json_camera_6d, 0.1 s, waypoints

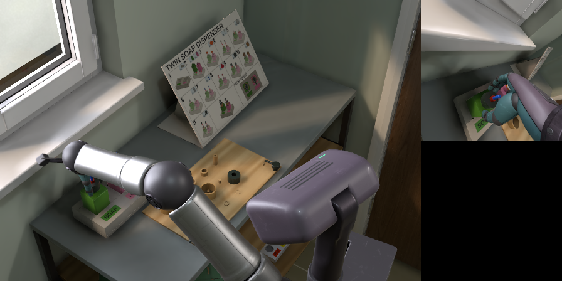R -328 119 1695, 1 75 66, 3 -66 75, 49, tips 15 15 124, 24 78 125, 7 79 125, -10 40 65, -21 39 57. Base. Camera 1354, -1 -74 -67
{"arm": {"position": [-0.328, 0.119, 1.695], "rotation": [-1.000, -0.009, 0.028, 0.027, -0.660, 0.751], "gripper": 0.049, "thumb": [0.015, 0.015, 0.124], "index": [0.024, 0.078, 0.125], "middle": [0.007, 0.079, 0.125], "ring": [-0.010, 0.040, 0.065], "little": [-0.021, 0.039, 0.057]}, "base": [0.000, 0.000, 0.000]}

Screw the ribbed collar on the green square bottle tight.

{"arm": {"position": [-0.329, 0.116, 1.694], "rotation": [-0.947, 0.219, -0.234, -0.321, -0.626, 0.711], "gripper": 0.049, "thumb": [0.015, 0.015, 0.124], "index": [0.024, 0.078, 0.125], "middle": [0.007, 0.080, 0.125], "ring": [-0.010, 0.040, 0.066], "little": [-0.021, 0.039, 0.059]}, "base": [0.001, 0.000, 0.000]}
